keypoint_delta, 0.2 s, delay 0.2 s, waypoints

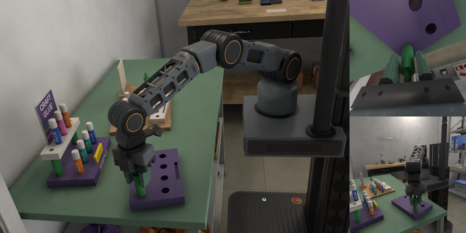R -157 591 723, 0 100 0, 90 0 -44, 34. Base. Camera 678, -5 49 87, 100 10 0

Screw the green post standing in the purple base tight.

R502503500495500459500501540 B500500500
